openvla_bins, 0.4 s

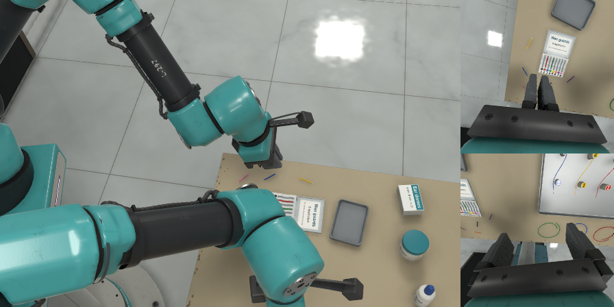R 83 237 800, 8 54 84, 7 84 -54, 94. L 84 14 1016, 40 53 75, -13 84 -52, 7. Camera 992, -8 -54 -84

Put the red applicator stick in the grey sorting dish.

128 128 128 128 128 128 255 150 171 151 127 145 127 23
